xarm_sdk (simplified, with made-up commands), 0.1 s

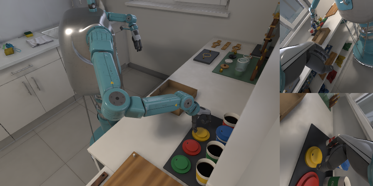R 441 -526 70, 6 -25 -97, 98 18 1, 45, tips 15 5 124, 15 88 126, 6 43 74. L 327 248 164, 0 0 -100, -18 98 0, 29, tips 15 -25 124, 21 -69 125, 4 -69 125. Base. Camera 53 -985 743, 16 76 -63, 96 -27 -7
right.set_servo_cartesian([441.0, -526.2, 70.0, 179.3, 14.9, 100.2])
right.set_gripper_position(401)
right.move_thumb(14.8, 5.5, 124.1)
right.move_index(14.7, 88.3, 125.5)
right.move_middle(6.4, 43.2, 73.8)
left.set_servo_cartesian([326.8, 247.9, 164.0, 179.9, -0.1, -169.6])
left.set_gripper_position(260)
left.move_thumb(14.7, -24.8, 124.4)
left.move_index(21.2, -69.0, 125.0)
left.move_middle(3.8, -69.2, 125.1)
base.move(0.0, 0.0, 0.0)

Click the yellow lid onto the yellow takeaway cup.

right.set_servo_cartesian([441.0, -526.2, 57.0, 179.3, 14.9, 100.2])
right.set_gripper_position(404)
right.move_thumb(14.9, 5.1, 124.1)
right.move_index(14.8, 88.5, 125.5)
right.move_middle(6.4, 43.7, 73.4)
left.set_servo_cartesian([326.9, 247.8, 163.9, 179.9, -0.1, -169.6])
left.set_gripper_position(262)
left.move_thumb(14.9, -24.6, 124.4)
left.move_index(21.3, -69.0, 125.0)
left.move_middle(3.8, -69.1, 125.1)
base.move(0.1, -0.1, 0.0)
